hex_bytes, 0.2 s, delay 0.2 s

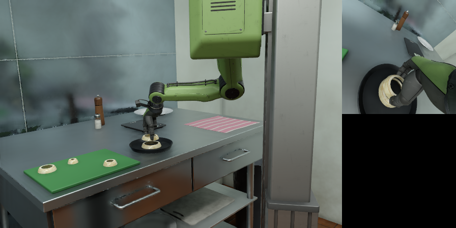R -105 351 1302, 0 100 0, -30 0 95, 60, tips 15 10 124, 23 84 126, 6 84 126, -10 42 59. Base. Camera 411, -1 20 98, 100 3 0

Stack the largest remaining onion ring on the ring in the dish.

7FC8018077FA80180B892800800800800800800800800800800800800800800800
